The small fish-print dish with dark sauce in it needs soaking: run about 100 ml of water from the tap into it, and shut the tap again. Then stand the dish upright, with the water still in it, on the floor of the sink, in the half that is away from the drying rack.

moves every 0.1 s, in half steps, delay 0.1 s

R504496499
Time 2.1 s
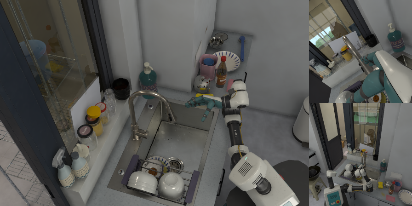C549 R532812505423534446442496581096t515488623i521606624m504606625r487607622l472604602e589864549

hold
Ri501500500r500489501l500498501
R503494497i502500500m501500500r500458494l502476507
Rm502500500r502437467l506446496
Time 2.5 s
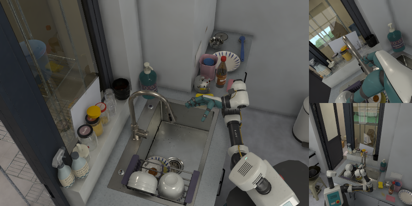C549 R532812505423535446442496581096t515488623i522605624m504606625r487598623l472602604e589864549

Rm502500500r503451448l507440468
Ri501500500l505464455
Rl501490466
Rl500501485
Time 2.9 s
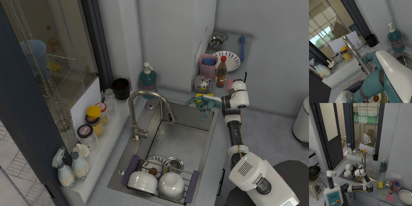C549 R532812505423535446442496581096t515488623i523605624m506606625r490539572l479538569e589864549

Rr500500498
R506492498r500501496l500501497
R506486500r500501496e486494503
R509476501r500500498e480486503
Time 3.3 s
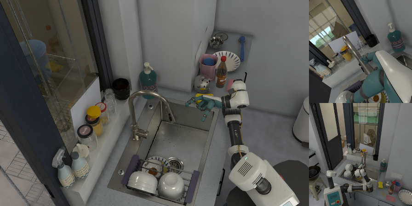C549 R532811505423535446442496581096t515488623i524605624m506606625r490540568l478539560e589864549

R509466501499500503500r500500499e466474505
R508458499e460464505
R506448498e455454505
R506440498e461444505
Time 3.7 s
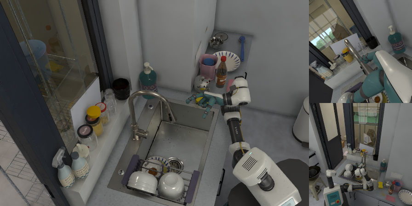C549 R534805506423533446442496581096t515488623i524605624m506606625r490540566l478539559e587859550

R513428502501500502500e494438508
R528420507498500505500e523438511
R541414514497500510500e534442512
R544420517495500510500e518450511
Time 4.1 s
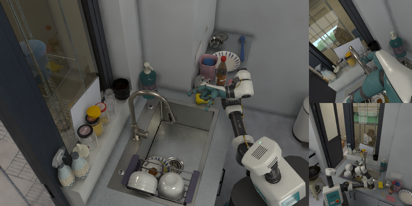C549 R536793507422531446442496581096t515488623i524605624m506606625r490540566l478539559e588848552

R539430514497500510500e499456509
R536430513496500508500e503456509
R538428512496500508500e507452508
R541424515494500508500e511450509
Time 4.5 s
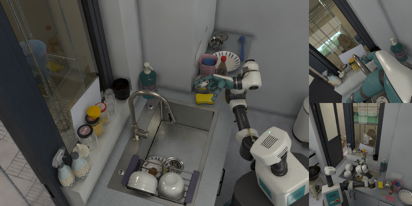C549 R543779510420525445442494581096t515488623i524605624m506606625r490540566l478539559e592838554

R539430514496500508500e498454507
R534434514496500508500e490456508
R534434512496500508500e503456508
R533434510496500508500e509456508
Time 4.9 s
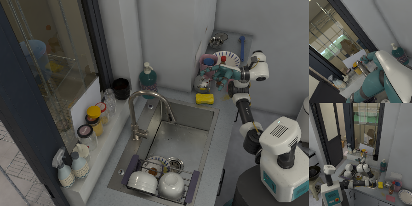C549 R550767514419520444442494581096t515488623i524605624m506606625r490540566l478539559e595829556

R533434510498500507500e506456506
R530438509498500507500e489456506
R531436511496500508500e500456506
R529438509e504456507
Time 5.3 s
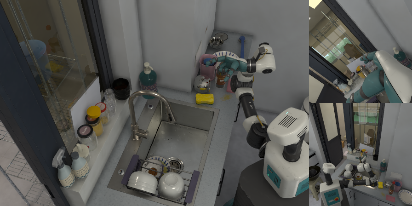C549 R556755516419515444443492581096t515488623i524605624m506606625r490540566l478539559e598820557

R529440509498500505500e498454505
R528440507498500505500e493454504
R526438508498500507500e498456505
R523440507498500505500e498456505
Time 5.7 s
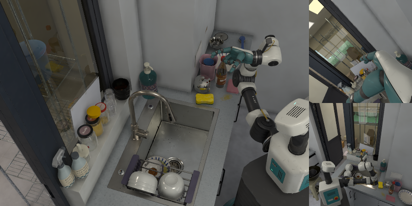C549 R561744519418510444443492582096t515488623i524605624m506606625r490540566l478539559e600812558

R523442507498500505500e493456504
R523440507498500505500e501456504
R521442506498500505500e501456504
R520446504e497456503
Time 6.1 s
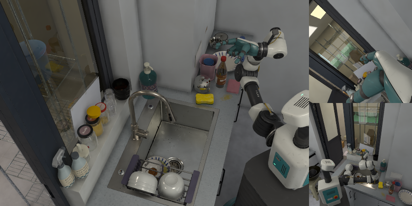C549 R565734521418507443443491582096t515488623i524605624m506606625r490540566l478539559e602804560

R520444504498500505500e493456504
R518446502e491456503
R518444502499500504500e495456504
R516446503499500503500e492454503
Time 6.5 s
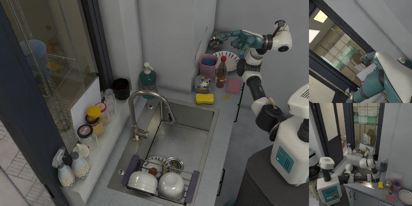C549 R569725523418503443443491582096t515488623i524605624m506606625r490540566l478539559e604795561

R513448502499500503500e477452500
R511456501e436446492
R508468497e434454491
R504478494e458470493
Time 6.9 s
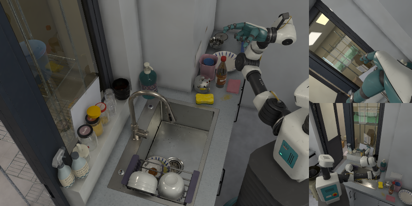C549 R572716525418502443443491582096t515488623i524605624m506606625r490540566l478539559e601786561

R502488493500502500500e489492498
Re500502500
Re500504500
Re497502499
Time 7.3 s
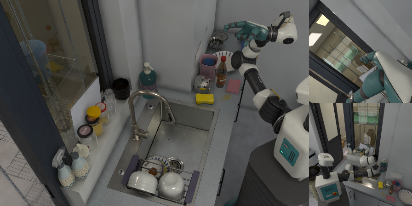C549 R572715524417501444444491582096t515488623i524605624m506606625r490540566l478539559e596782560

Re495500498
Re493500498
Re493500498
Rt500501500i500499500m500499500
R489484491496496499500t500512501i500485501m500488500
R470470485487490498500i500485501
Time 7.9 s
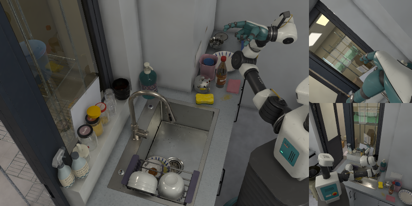C549 R572715524417501444444491582096t515489623i524604625m506605625r490540566l478539559e596783560

R442456471482482496500t500513501i500488500m500488500
R418450458478478493500t500511500i500489500m500488500
R403452444477474489500t500512500i500488500m500488500
R399456433476472485500t500512500i500488500m500488500
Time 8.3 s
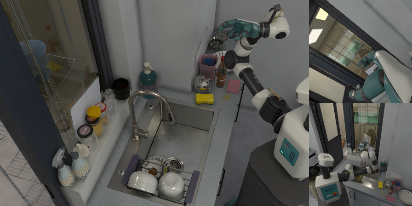C549 R560708519424497435435502576065t515506624i524584625m506588625r490540566l478539559e586778557

R402458424474472486500t500512500i500494500m500488500
R408458417473472490500t500510500i500495500m500495500
R413458413472472493500t500502500i500496500m500495500
R422458415469472496500t500503500m500497500
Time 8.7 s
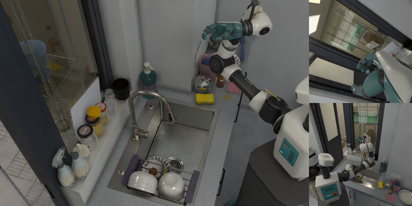C549 R542701505437491423423520560041t515520625i524574625m506576625r490540566l478539559e566771546

R431458416467472496500t500505499i500497499m500495499r500500499
R439460420465474497500t500500499i500499500m500499500r500501500
R446460421465474497500t500499500r500501500
R451462424463474498500t500499500i500501500r500500501
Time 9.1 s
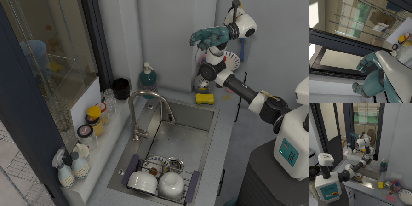C549 R530694490452475416414533540035t515522624i524572625m506572625r490540566l478539559e554771535

R454466427463474498500
R459468429463476498500
R463470435465476495500
R466470438465476495500
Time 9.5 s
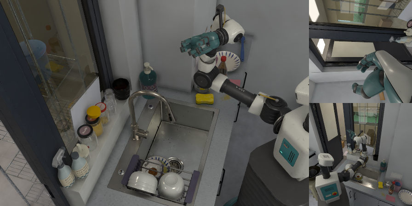C549 R522687477465456418410541516036t515521624i524572625m506573625r490540567l478539559e546773526

R469472441465476495500
R472476442465476495500
R476478447465476495500
R476478449464474493500
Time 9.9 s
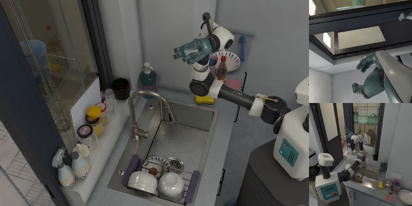C549 R516682466475439425411545492036t515521624i524572625m506573625r490540567l478539559e541775517

R480480454464474493500
R483482455464476493500
R484484459466476493500
R486486460466476493500
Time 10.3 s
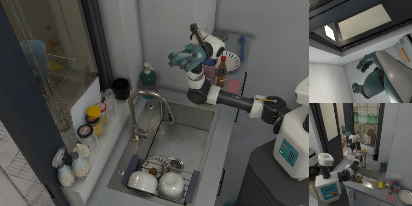C549 R511678458483423438417545467036t515521624i524572625m506573625r490540567l478539559e537779509

R486488465465474491500
R487488468465474491500
R488490472465474491500
R491492474467474490500
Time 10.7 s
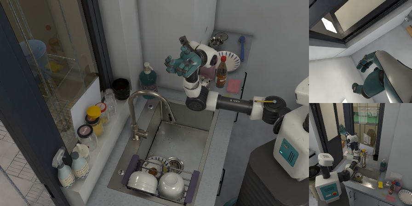C549 R508676453487412454427539444036t515521624i524572625m506573625r490540567l478539559e534783501

R492494475467474490500
R490494478467474490500
R491496480467474490500
R490498482467474490500
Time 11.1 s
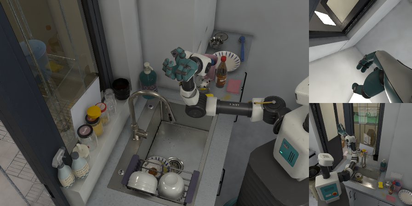C549 R505675449487405472440530426036t515521624i524572625m506573625r490540567l478539559e533788495

R490500484465474491500
R489502487467474490500
R490502491467474490500
R489504493466476488500
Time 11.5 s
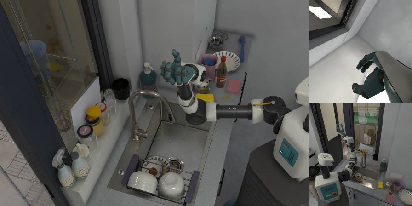C549 R503676447484402491456515412036t515521624i524572625m506573625r490540567l478539559e532792489

R489506493464476489500
R490508495467474490500
R490510495467474490500
R489512498467474490500
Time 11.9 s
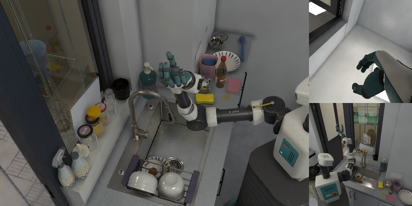C549 R499678447476403509472498404036t515521624i524572625m506573625r490540567l478539559e532797483

R487514500465476491500
R488516502465474491500
R486518503465474491500
R487520505467474490500
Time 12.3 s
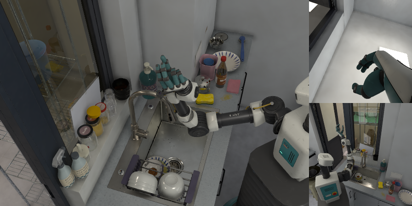C549 R496681448467409526487477403036t515521624i524572625m506573625r490540567l478539559e533802478

R487518505467478490500e506522492
R491518505470480493500e509522484
R494516506472482493500e507524459
R489524506471480491500e510528461
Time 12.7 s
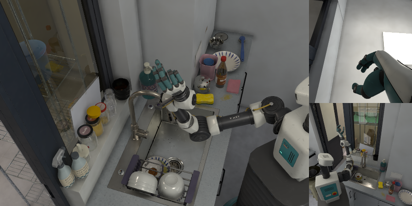C549 R492686450457418538499458409036t515521624i524572625m506573625r490540567l478539559e535806474

R487526506467480490500e509524476
R486530509465478491500
R485532511463478491500
R483536512463478491500
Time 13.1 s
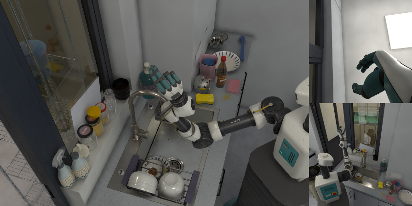C549 R488692452447430547508440420036t515521624i524572625m506573625r490540567l478539559e537810468

R483538512461478492500
R483540512461480492500
R485542511461480492500
R483548512461480492500
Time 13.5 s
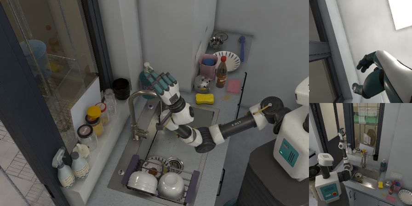C549 R483700455436446554515422439036t515521624i524572625m506573625r490540567l478539559e539815465

R483548512462482494500
R484552514462482494500
R484554514460484495500
R484556514459484493500
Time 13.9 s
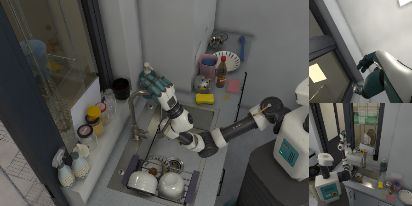C549 R479711458427463557517409462036t515521624i524572625m506573625r490540567l478539559e542819462

R485558511459486493500
R487560513459486493500
R487564513458486495500
R488564515458488495500
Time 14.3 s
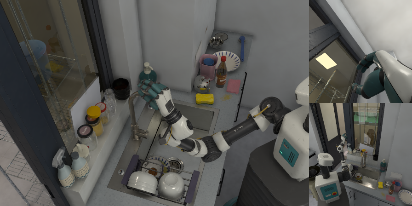C549 R475724461420481557515402489036t515521624i524572625m506573625r490540567l478539559e545824459

R487568513458490495500
R490570514458492495500
R491576511458492493500
R494576513458492495500
